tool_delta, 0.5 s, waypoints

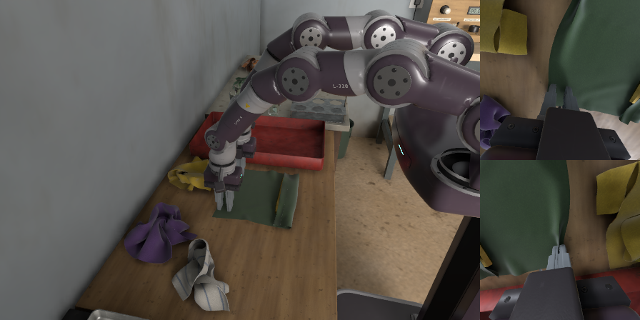R -10 626 888, -1 100 0, -97 -1 22, 2. L -52 624 727, 0 100 1, 97 0 -23, 18. Base. Camera 1419, -1 55 84, 100 2 0

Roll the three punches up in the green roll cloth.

R500500502500500499498 L500498504500499499512 B500500500
